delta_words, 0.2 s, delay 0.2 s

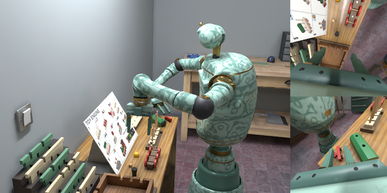R 142 787 1813, 47 44 -76, -85 1 -52, 31. L -24 612 1200, -5 98 -20, 98 0 -22, 80. Base. Camera 843, 0 35 94, 100 -1 0

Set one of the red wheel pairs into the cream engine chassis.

R left 10 up 76 near 51 tipaway 6 cw 7 tipleft 3 open 40 L right 0 B500500500
